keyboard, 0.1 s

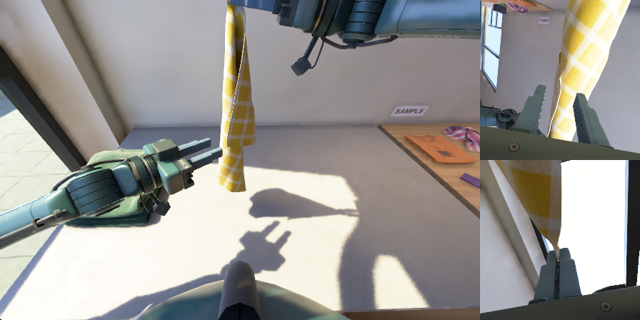R -5 -2 401, -99 -12 10, -10 -1 -99, 2. L -63 245 317, 76 9 64, -65 0 76, 35. Base. Head 0 41. Camera 1339, 0 66 75, 100 0 0

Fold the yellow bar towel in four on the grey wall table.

L> d3 f1 w2 x3
